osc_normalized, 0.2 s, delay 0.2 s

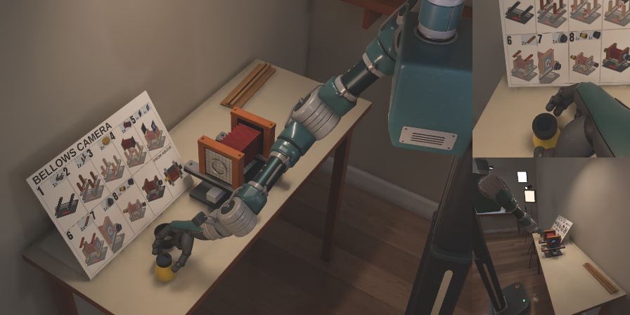R 569 192 58, 37 52 -77, 81 -58 0, 54, tips 15 12 124, 24 81 126, 7 82 125, -10 41 66, -22 39 60. Base. Camera 161 1123 1293, 18 -72 -67, -97 -24 0

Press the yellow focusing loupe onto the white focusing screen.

[0.000, -0.002, 0.001, 0.000, 0.000, 0.000, -0.13, 0.000, 0.000, 0.000, 0.000, 0.000, 0.000, 0.000, 0.000, 0.000, 0.000, 0.000, 0.000, 0.000, 0.000, 0.000, 0.000, 0.000, 0.000]
